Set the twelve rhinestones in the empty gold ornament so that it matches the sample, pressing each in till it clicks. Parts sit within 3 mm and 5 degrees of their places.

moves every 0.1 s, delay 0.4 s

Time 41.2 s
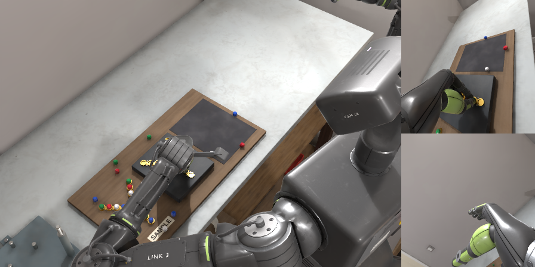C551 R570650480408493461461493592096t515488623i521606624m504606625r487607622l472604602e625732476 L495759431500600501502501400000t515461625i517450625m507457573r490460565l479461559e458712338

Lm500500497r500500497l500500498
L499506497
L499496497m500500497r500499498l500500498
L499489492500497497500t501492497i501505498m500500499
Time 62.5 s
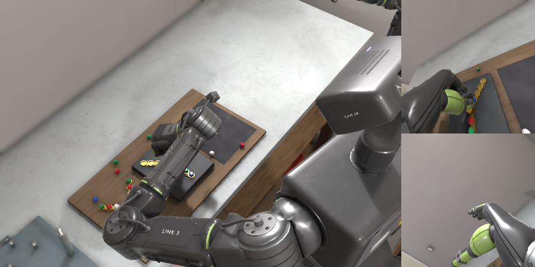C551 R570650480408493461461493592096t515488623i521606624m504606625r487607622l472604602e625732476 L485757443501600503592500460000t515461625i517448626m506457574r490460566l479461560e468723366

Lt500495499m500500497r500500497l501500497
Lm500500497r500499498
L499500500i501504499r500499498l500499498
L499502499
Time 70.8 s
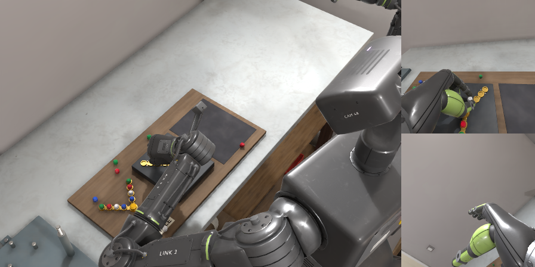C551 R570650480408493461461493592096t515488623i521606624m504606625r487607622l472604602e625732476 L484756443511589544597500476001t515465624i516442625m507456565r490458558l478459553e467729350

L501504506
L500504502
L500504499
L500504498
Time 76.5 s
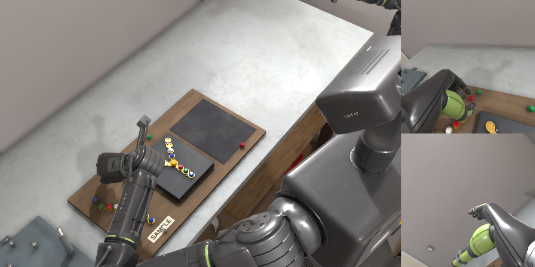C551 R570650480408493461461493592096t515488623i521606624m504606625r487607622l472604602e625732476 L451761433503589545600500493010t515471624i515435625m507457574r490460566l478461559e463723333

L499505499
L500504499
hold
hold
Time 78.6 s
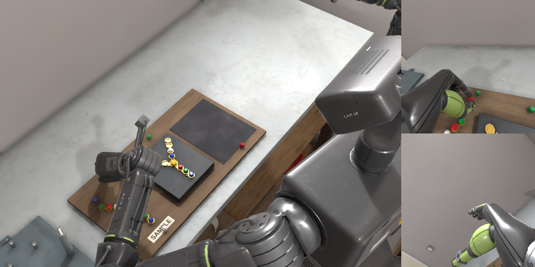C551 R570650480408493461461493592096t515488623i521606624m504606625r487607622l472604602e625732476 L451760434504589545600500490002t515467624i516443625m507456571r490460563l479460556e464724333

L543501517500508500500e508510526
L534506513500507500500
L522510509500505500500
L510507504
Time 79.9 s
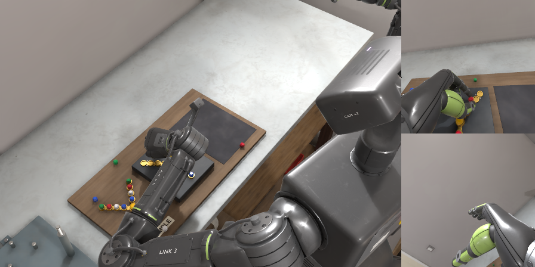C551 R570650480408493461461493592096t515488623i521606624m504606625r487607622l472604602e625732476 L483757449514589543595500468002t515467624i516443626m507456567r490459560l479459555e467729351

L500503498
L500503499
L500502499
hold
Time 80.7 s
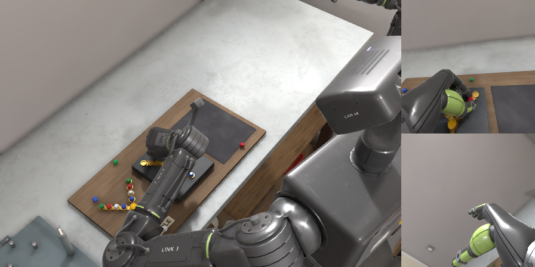C551 R570650480408493461461493592096t515488623i521606624m504606625r487607622l472604602e625732476 L483760452514589543595501468002t517466625i516443626m507456568r490459560l479459555e469730353

Lt500502500i500498500
Lt500505500i500496500
Li499496500
Lt500502500
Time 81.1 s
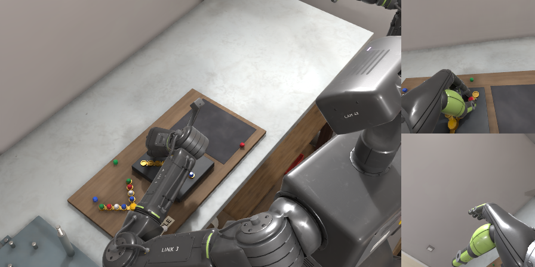C551 R570650480408493461461493592096t515488623i521606624m504606625r487607622l472604602e625732476 L483760451514589543595500468002t517466625i516442626m507456568r490459560l479459555e469730353

Lt499500500i499497500m500500502r500500502l500500502
Lt499499500m500501503
L501496500498500501500m500501503r500500503
L501490500493500502500t499499500m499500503l500500502
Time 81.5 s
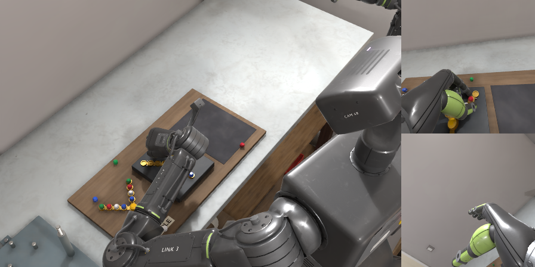C551 R570650480408493461461493592096t515488623i521606624m504606625r487607622l472604602e625732476 L483760451514589543595500468008t517471625i515439626m507456568r490459560l479459555e469730353

L501488501489500503500t499494500i501506500m499499503r500501504l501501503
L501489502487500504500
L502493502486500505500t500494500i501507500
L501496501486500505500t500495500i501507500e503487526
L501498501486500505500t500495500i501506500e504487525
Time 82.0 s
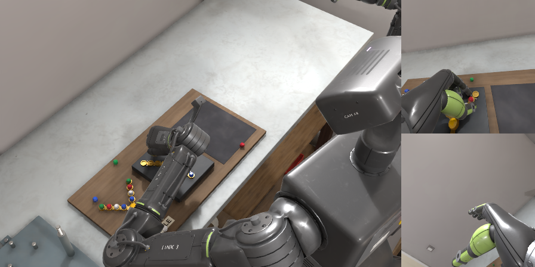C551 R570650480408493461461493592096t515488623i521606624m504606625r487607622l472604602e625732476 L483759451513591538595500468008t516470625i515437626m507457572r490459563l478460557e468729356

L500499501486500505500t500495500i501506499
L501501501488500504500
L500503501492500503500t500494498i501507498m500500499r500499498l500500499
L500508500496500501500t500495498m500500497r500500497l500500497
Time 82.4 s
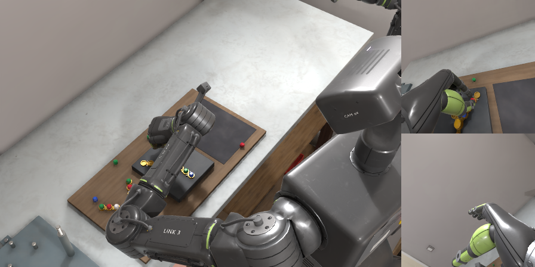C551 R570650480408493461461493592096t515488623i521606624m504606625r487607622l472604602e625732476 L483756452506598519595500468000t515463625i516444626m506456574r490460566l479461560e469724367

L500512499r500500497
L500512498t501494498i501507498m500500497r500500497
L500511497t501492497i501508497m500500497r500500497l500500498
Lm500500497r500500497l500500498
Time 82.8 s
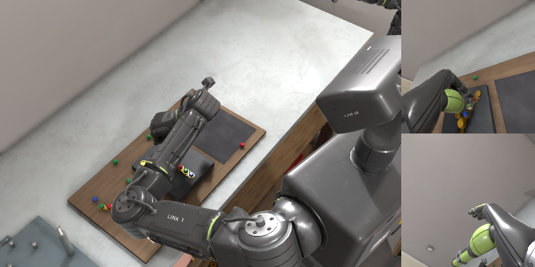C551 R570650480408493461461493592096t515488623i521606624m504606625r487607622l472604602e625732476 L483757452500600501595501468000t515460625i517448626m506456574r490460566l479461559e472721376

Lm500500497r500500497l501499498
Lt501492498m500500497l501499498
L501505497
L501495497m501500497r500499498l500499498
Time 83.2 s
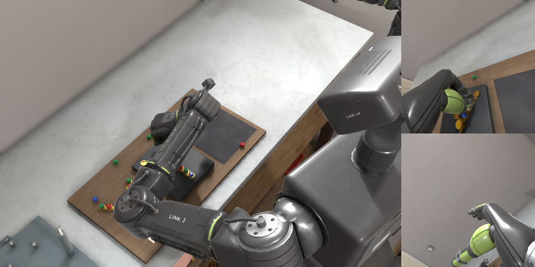C551 R571650479408493461461493592096t515488623i521606624m504606625r487607622l472604602e625732476 L483759453499600501595501468000t515460624i517449626m506456570r490460562l479460556e472722376

L498490500502499499500t501494498i501506498m500500499r500499499l500500499
L492490505508497498500t501501499i500498500m500500503r500500502l500500502
L486494510513496497500t500509500i498486501m500500506r500501504l500501504
L481499513516495496500t500511500i498484501m500500506e495504487
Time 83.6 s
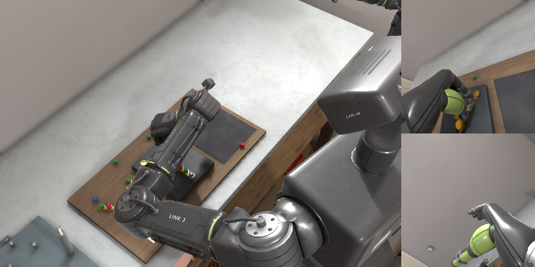C551 R570650480408493461461493592096t515488623i521606624m504606625r487607622l472604602e625732476 L483759453499600501595501468000t515460624i517449625m506456566r490460559l479459554e472722376

L480504513517493496500i499489500m500500506e496506486
L481508511518493496500r500500502l500500502
L486510507517494496500i500500499m500500502
L491509503515495497500r500500502l500500502
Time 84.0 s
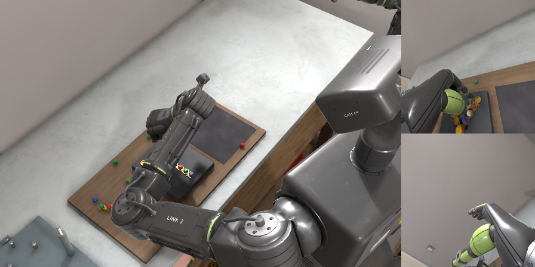C551 R570650480408493461461493592096t515488623i521606624m504606625r487607622l472604602e625732476 L480756456502599511596501471000t515461624i517446626m506456568r491460561l479460555e471722374

L495506500511496498500r500500502
hold
Lr499500502l500501501
hold
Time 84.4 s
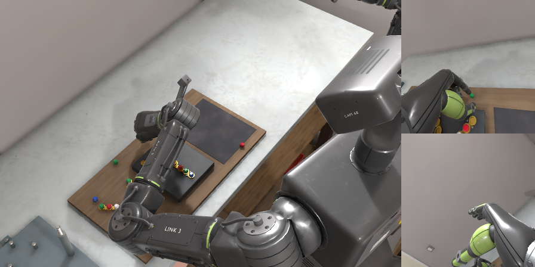C551 R570650480408493461461493592096t515488623i521606624m504606625r487607622l472604602e625732476 L472759462506593535598500481010t515471624i516436626m506456574r491460563l479460558e470726367

hold
L496502499
L493505500
L492507500
L494508500
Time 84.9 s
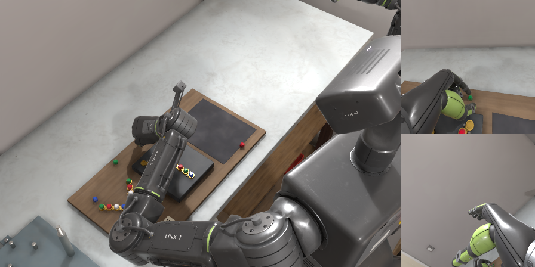C551 R570650480408493461461493592096t515488623i521606624m504606625r487607622l472604602e625732476 L471761462507589544599500484010t515471624i515436625m506456574r490460566l478461560e471729364

L496508499
L498506499
L499505499
L500504499
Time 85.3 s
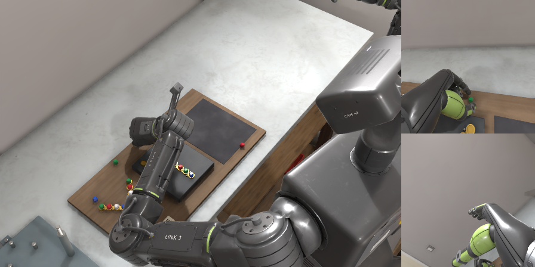C551 R570650480408493461461493592096t515488623i521606624m504606625r487607622l472604602e625732476 L469763463507589544599500484010t515471624i515436625m506456574r490460566l478461560e471729363

L500502499
hold
hold
L500500499
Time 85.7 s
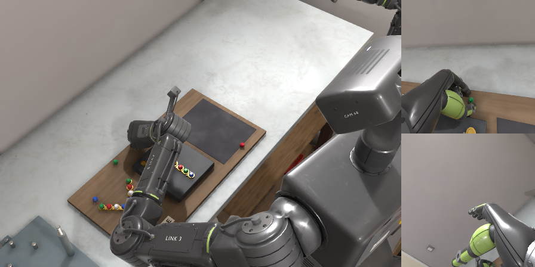C551 R570650480408493461461493592096t515488623i521606624m504606625r487607622l472604602e625732476 L467766463507589544599500484010t515471624i515436625m506456574r490460566l478461560e471730363

L500499499t499496500i500504500
hold
L500499499t500496500i500504500
Lt500496500i501505500
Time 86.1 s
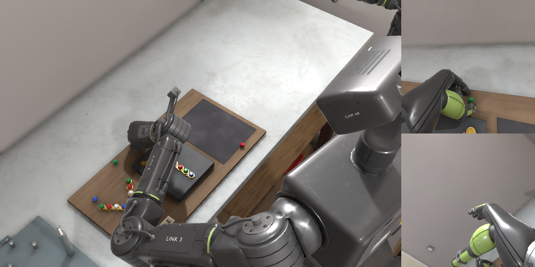C551 R570650480408493461461493592096t515488623i521606624m504606625r487607622l472604602e625732476 L467766463507589545599500484010t515471624i515436625m506456574r490460566l478461560e471730362

Lt500496500
Lt500496500i501505500
Lt500498499i500502499
Lt500494498i500506498m500500498r500499498l501500498
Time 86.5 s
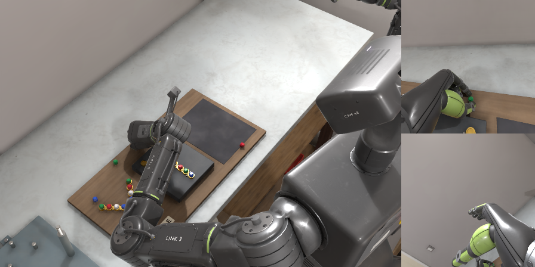C551 R570650480408493461461493592096t515488623i521606624m504606625r487607622l472604602e625732476 L467766463507589544599500484005t515468624i516440625m506456574r490460566l478461560e471730363

Lm500500497r500500497
Lt500495499i501504499m500500497l501500497
Lm500500497r500500497
Lm500500497l500500498
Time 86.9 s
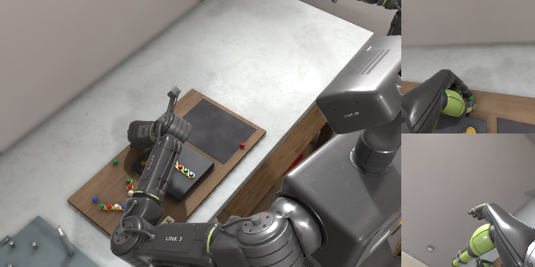C551 R570650480408493461461493592096t515488623i521606624m504606625r487607622l472604602e625732476 L467766463507589544599500484003t516467625i516442626m506456574r490460566l478461560e471730363

Lr500499498l500499498
L500497499
L503487497501502500500
L508477493501505500500e491490495
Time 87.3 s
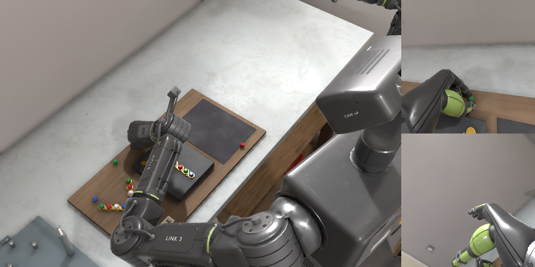C551 R570650480408493461461493592096t515488623i521606624m504606625r487607622l472604602e625732476 L467766463507589544599500484002t516466624i516442626m506456570r490460563l479461557e471730363

L519474484500508500500
L529478476500510500500
L529489477500509500500
L522499482500507500500
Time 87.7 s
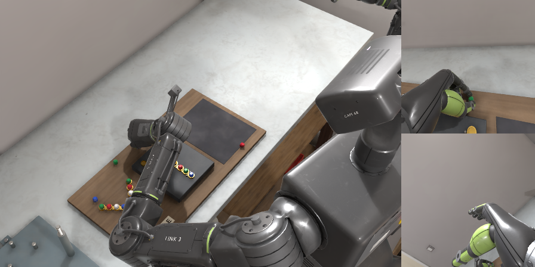C551 R570650480408493461461493592096t515488623i521606624m504606625r487607622l472604602e625732476 L468763462508589545598500482002t515466625i516442626m506456569r490460561l479460555e471730362

L512502490t500495498i500505498m500500499r500499499
Lt500495499i500504499
hold
Lt501495499
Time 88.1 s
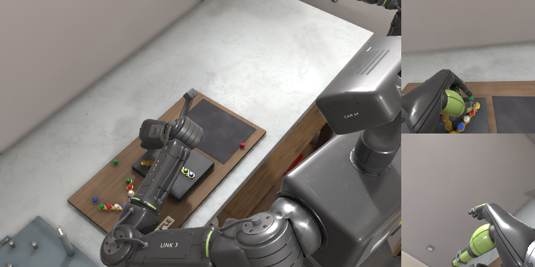C551 R570650480408493461461493592096t515488623i521606624m504606625r487607622l472604602e625732476 L480756454513589543595501470002t515466625i516442626m506456569r490460561l479460555e467728356

hold
L501500504
L502502508
L502503508
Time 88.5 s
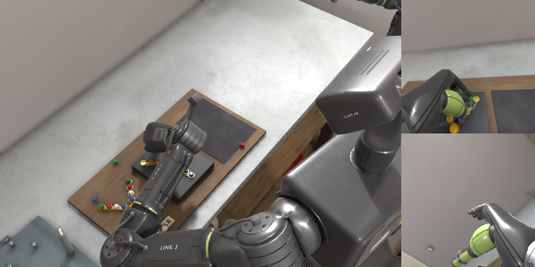C551 R570650480408493461461493592096t515488623i521606624m504606625r487607622l472604602e625732476 L482756452514589543595501468002t515466625i516442626m506456568r490459561l479460555e467728354

L501504505
L500504502
L500504499
L500504498
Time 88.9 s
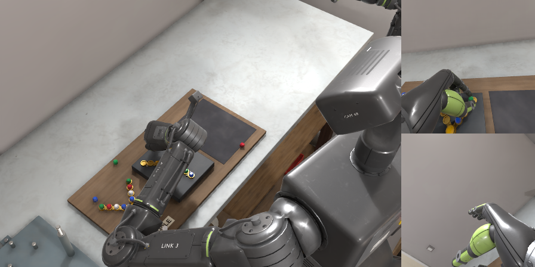C551 R570650480408493461461493592096t515488623i521606624m504606625r487607622l472604602e625732476 L482757455514589543595500468002t516466625i516442626m506456568r490459561l479460555e468729356

L500504499
Le499498500
hold
hold
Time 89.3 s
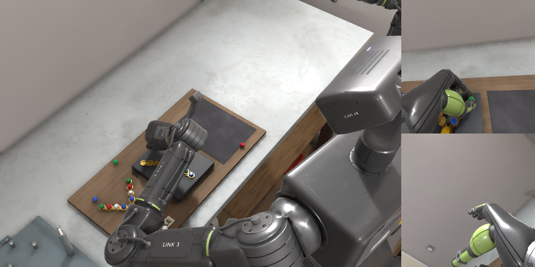C551 R570650480408493461461493592096t515488623i521606624m504606625r487607622l472604602e625732476 L482759456514589543595501468002t516466625i516442626m506456568r490459561l479460555e469730357

hold
Lt500498499i501503499
Lt500501500i500501500
Lt500502500i500498500
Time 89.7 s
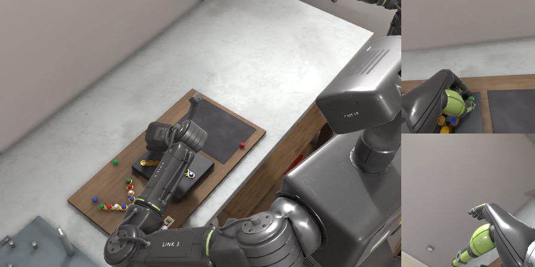C551 R570650480408493461461493592096t515488623i521606624m504606625r487607622l472604602e625732476 L482760456514589543595501468002t516465624i516442626m506456568r490459561l479460555e469729357

Lt500504500i499496500
hold
Lt500502500
Li500498500m500500502r500500502l500500502
Lm500501504
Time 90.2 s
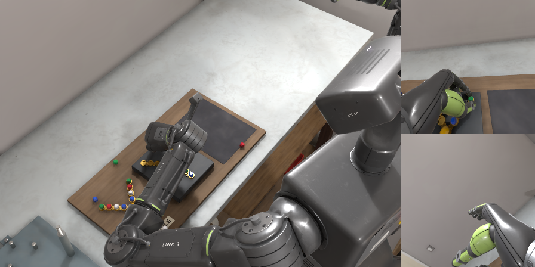C551 R570650480408493461461493592096t515488623i521606624m504606625r487607622l472604602e625732476 L482760456514589543595501468003t516467624i516441626m506456568r490459561l479460555e469729357

L500496499497500501500
L500491500492500502500m500501503r500500502l500500502
L501489501489500503500t499495500i500506500m500500503r500501504l501501503
L501490502487500504500r500501503
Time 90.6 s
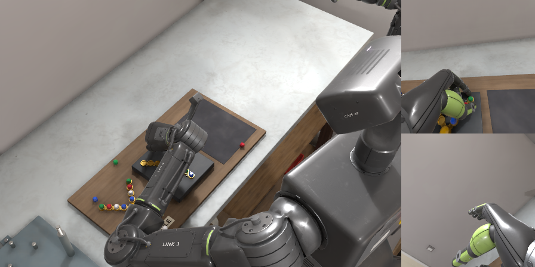C551 R570650480408493461461493592096t515488623i521606624m504606625r487607622l472604602e625732476 L482760456514589543595501468008t515470624i515437626m507456569r490459562l478460556e469729357

L501493502486500505500t500495500i501507500
L501496501486501505500t500495500i501507500
L501498501486501505500t500495500i501506500
L501499501486500505500t500495500i501506499
